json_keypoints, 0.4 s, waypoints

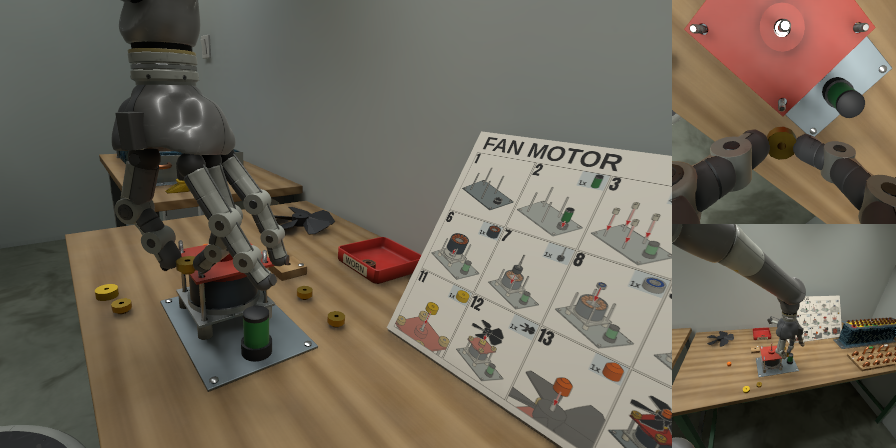R 379 -461 931, 2 -4 -100, 56 -83 5, 18, tips 0 -23 176, 30 95 176, 0 18 178, -30 102 174. Camera 223 -852 1111, 66 67 -33, 73 -69 5
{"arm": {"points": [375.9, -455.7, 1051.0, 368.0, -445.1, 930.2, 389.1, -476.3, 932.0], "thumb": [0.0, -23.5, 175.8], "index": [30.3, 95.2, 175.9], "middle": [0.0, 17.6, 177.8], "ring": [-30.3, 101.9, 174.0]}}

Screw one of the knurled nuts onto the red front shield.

{"arm": {"points": [396.0, -444.2, 1061.1, 392.2, -439.0, 940.7, 406.0, -457.0, 941.7], "thumb": [0.0, -14.1, 172.4], "index": [30.3, 94.9, 176.0], "middle": [0.0, 3.5, 171.6], "ring": [-30.3, 107.8, 169.7]}}
